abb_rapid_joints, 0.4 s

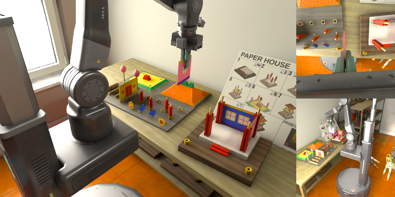R joints 7 21 99 0 61 -12, 445 -108 292, 0 1 -100, 8 -100 -1, 3. Torso joints 416. Base. Camera -261 -605 651, 61 61 -52, 70 -72 -2
MoveAbsJ [6.5,20.7,98.7,0.5,60.6,-11.6], vmax, fine, tool0;
g_MoveTo 2.6;
Set_torso [416.3];
Set_base [0.0,0.0,0.0];

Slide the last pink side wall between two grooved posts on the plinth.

MoveAbsJ [20.2,26.7,91.2,-0.1,62.5,-25.2], vmax, fine, tool0;
g_MoveTo 0.0;
